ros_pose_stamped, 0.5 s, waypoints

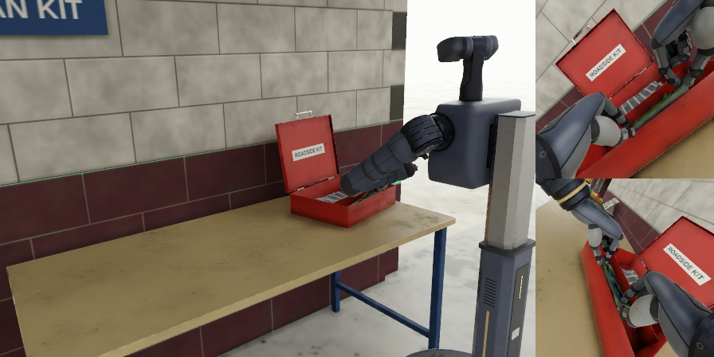R 537 -183 136, 13 27 -95, 45 84 30, 0, tips 16 42 122, 16 57 125, 7 45 62, -10 43 56, -22 42 51. L 514 -48 131, 45 3 -89, -89 -6 -45, 0, tips 18 -36 126, 18 -51 125, 6 -44 71, -10 -40 63, -21 -39 57. Base. Camera -775 1375 697, 80 -54 -25, -56 -82 -4
right_pose: {position: {x: 0.5369, y: -0.1827, z: 0.1359}, orientation: {x: 0.238, y: 0.960, z: 0.147, w: 0.031}}
right_gripper: {position: 0.0000}
right_thumb: {thumb_x: 0.0157, thumb_y: 0.0425, thumb_z: 0.1224}
right_index: {index_x: 0.0160, index_y: 0.0571, index_z: 0.1247}
right_middle: {middle_x: 0.0067, middle_y: 0.0446, middle_z: 0.0625}
right_ring: {ring_x: -0.0101, ring_y: 0.0433, ring_z: 0.0556}
right_little: {little_x: -0.0220, little_y: 0.0418, little_z: 0.0507}
left_pose: {position: {x: 0.5142, y: -0.0481, z: 0.1313}, orientation: {x: -0.709, y: 0.666, z: -0.157, w: 0.168}}
left_gripper: {position: 0.0000}
left_thumb: {thumb_x: 0.0175, thumb_y: -0.0363, thumb_z: 0.1260}
left_index: {index_x: 0.0178, index_y: -0.0510, index_z: 0.1255}
left_middle: {middle_x: 0.0065, middle_y: -0.0439, middle_z: 0.0710}
left_ring: {ring_x: -0.0103, ring_y: -0.0403, ring_z: 0.0629}
left_little: {little_x: -0.0215, little_y: -0.0393, little_z: 0.0571}
base: {forward: 0.0000, left: 0.0000, turn_left: 0.000}

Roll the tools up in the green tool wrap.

right_pose: {position: {x: 0.5339, y: -0.1862, z: 0.1342}, orientation: {x: 0.251, y: 0.956, z: 0.146, w: 0.032}}
right_thumb: {thumb_x: 0.0168, thumb_y: 0.0544, thumb_z: 0.1172}
right_index: {index_x: 0.0187, index_y: 0.0405, index_z: 0.1179}
right_middle: {middle_x: 0.0067, middle_y: 0.0447, middle_z: 0.0630}
right_ring: {ring_x: -0.0100, ring_y: 0.0429, ring_z: 0.0556}
right_little: {little_x: -0.0215, little_y: 0.0415, little_z: 0.0510}
left_pose: {position: {x: 0.5150, y: -0.0620, z: 0.1304}, orientation: {x: -0.647, y: 0.704, z: -0.214, w: 0.199}}
left_gripper: {position: 0.0002}
left_thumb: {thumb_x: 0.0170, thumb_y: -0.0608, thumb_z: 0.1159}
left_index: {index_x: 0.0211, index_y: -0.0290, index_z: 0.1155}
left_middle: {middle_x: 0.0065, middle_y: -0.0439, middle_z: 0.0650}
left_ring: {ring_x: -0.0101, ring_y: -0.0416, ring_z: 0.0571}
left_little: {little_x: -0.0211, little_y: -0.0399, little_z: 0.0531}
